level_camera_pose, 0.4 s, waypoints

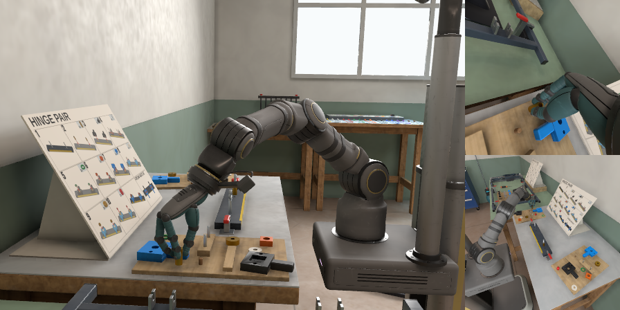R -89 287 697, 0 100 0, -90 0 -44, 5, tips 12 27 105, 20 43 106, 6 46 105. Base. Camera 327, 0 17 99, 100 -2 0
R478572424500600500410500456005t500500500i500500500m500500500 B500500500

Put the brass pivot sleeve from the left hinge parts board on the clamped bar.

R479562429500600500410500456000t502509497i500499499m500497499
